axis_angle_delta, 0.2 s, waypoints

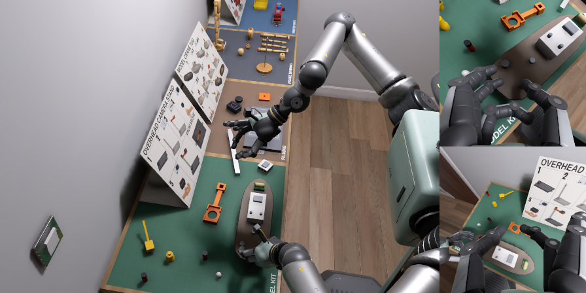R 573 -93 326, 65 30 -70, 42 -91 0, 24, tips 0 -22 144, 23 99 132, 0 20 146, -23 102 129. L 478 96 91, 42 -48 -77, -69 -72 7, 29, tips 0 24 144, 23 -35 146, 0 -23 146, -23 22 98. Base. Camera 490 734 1188, 11 -69 -72, -98 -17 1

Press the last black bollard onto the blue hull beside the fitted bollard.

right position: 0.0 0.0 0.0; gripper: 2.4; thumb: 0.0 0.0 0.0; index: 0.0 0.3 -0.3; middle: 0.0 0.0 0.0; ring: 0.0 -0.1 0.1
left position: -0.6 -0.4 0.4; rotation: 0.91 0.14 -0.39 0.2; gripper: 3.1; thumb: 0.0 0.2 0.1; index: 0.0 -0.1 0.0; middle: 0.0 0.0 0.0; ring: 0.0 0.0 0.0
base: 0.0 0.0 0.0
